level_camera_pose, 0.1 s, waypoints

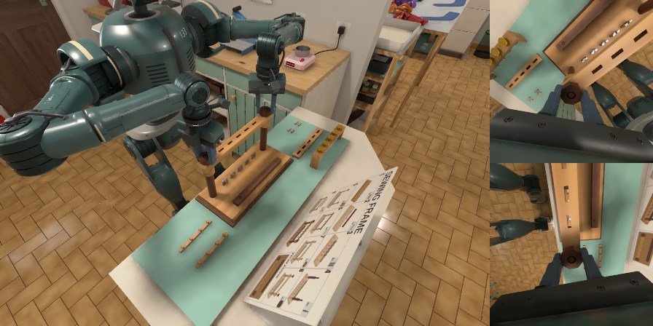R -116 483 469, 0 100 0, 86 0 -51, 36. L 61 481 686, -1 100 0, -100 -1 5, 36. Base. Camera 712, -1 74 68, 100 2 0
R471621367500600500586500449036 L515620421499600500400499505036 B500500500

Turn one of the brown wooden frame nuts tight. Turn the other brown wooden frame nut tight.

R471621367501600500585499447027 L515620422499600501400499508027
